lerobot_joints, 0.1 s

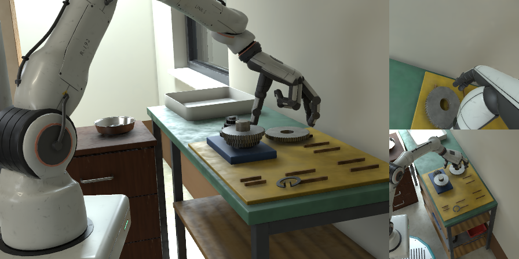R joints -53 31 83 -57 61 65, 561 498 67, 1 1 -100, 100 -10 1, 131, tips 21 -10 177, 33 142 178, 9 143 178, -14 57 94, -31 55 85. Torso joints 408. Camera 376 -821 399, -4 97 -26, 100 3 -5
{"j1.pos": -53.2, "j2.pos": 31.1, "j3.pos": 83.0, "j4.pos": -57.3, "j5.pos": 60.7, "j6.pos": 64.7, "grip.pos": 96, "thumb_x.pos": 21.3, "thumb_y.pos": -10.0, "thumb_z.pos": 176.9, "index_x.pos": 33.4, "index_y.pos": 142.5, "index_z.pos": 177.9, "middle_x.pos": 8.7, "middle_y.pos": 142.8, "middle_z.pos": 178.3, "ring_x.pos": -14.0, "ring_y.pos": 57.1, "ring_z.pos": 93.9, "little_x.pos": -30.6, "little_y.pos": 55.3, "little_z.pos": 84.5, "t1.pos": 407.6}

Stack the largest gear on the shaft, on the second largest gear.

{"j1.pos": -53.3, "j2.pos": 32.1, "j3.pos": 82.0, "j4.pos": -57.8, "j5.pos": 62.0, "j6.pos": 65.6, "grip.pos": 96, "thumb_x.pos": 21.4, "thumb_y.pos": -10.0, "thumb_z.pos": 176.9, "index_x.pos": 33.3, "index_y.pos": 142.5, "index_z.pos": 177.8, "middle_x.pos": 8.6, "middle_y.pos": 142.3, "middle_z.pos": 178.2, "ring_x.pos": -14.1, "ring_y.pos": 57.2, "ring_z.pos": 94.2, "little_x.pos": -29.8, "little_y.pos": 55.6, "little_z.pos": 84.0, "t1.pos": 407.5}
